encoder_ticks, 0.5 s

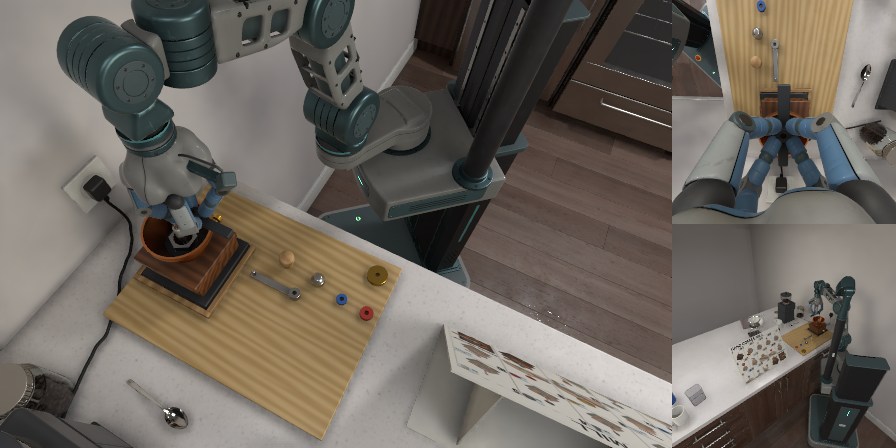R joints -21 -16 9 73 2 98 31, 499 274 1158, 0 0 -100, 100 8 0, 16, tips 0 -18 157, 17 0 158, 0 18 157, -19 0 157. Torso joints 581. Base. Camera 377 648 1699, -13 -49 -87, -97 24 1
1810,1862,2152,2880,2066,3159,2403,16,0,-18,157,17,0,158,0,18,157,-19,0,157,581,0,0,2048

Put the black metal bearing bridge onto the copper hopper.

1862,1899,2209,2810,2046,3172,2336,1,0,-6,151,-2,0,147,0,0,148,0,0,147,581,0,0,2048
